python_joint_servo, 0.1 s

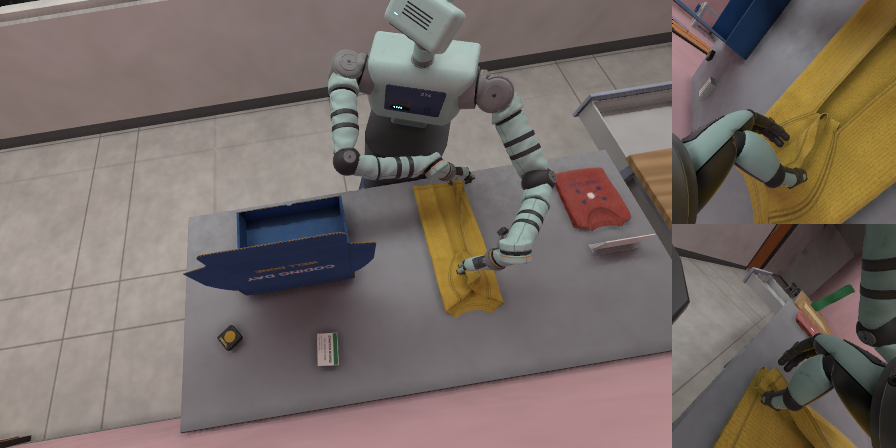R joints 87 7 -88 100 80 -36 12, 227 228 835, -8 20 -98, -35 91 21, 41, tips 13 12 105, 18 66 105, 4 66 105. L joints 49 51 -22 80 108 -106 -12, 554 304 845, -9 23 -97, -36 90 25, 44, tips 13 -11 104, 18 -68 106, 4 -67 105. Torso joints 206. Base. Camera 928 5 1889, -37 -15 -92, -26 96 -6
right.servo_j([1.524, 0.124, -1.540, 1.745, 1.388, -0.627, 0.210])
right.gripper.move(0.041)
right.move_thumb(0.013, 0.012, 0.105)
right.move_index(0.018, 0.066, 0.105)
right.move_middle(0.004, 0.066, 0.105)
left.servo_j([0.863, 0.883, -0.390, 1.401, 1.892, -1.845, -0.212])
left.gripper.move(0.044)
left.move_thumb(0.013, -0.011, 0.104)
left.move_index(0.018, -0.068, 0.106)
left.move_middle(0.004, -0.067, 0.105)
torso.move(0.206)
base.move(0.000, 0.000, 0.000)

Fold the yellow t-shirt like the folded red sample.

right.servo_j([1.574, 0.101, -1.545, 1.736, 1.416, -0.681, 0.260])
right.move_thumb(0.013, 0.013, 0.105)
left.servo_j([0.839, 0.886, -0.356, 1.404, 1.914, -1.820, -0.245])
left.move_thumb(0.012, -0.011, 0.105)
left.move_index(0.018, -0.067, 0.105)
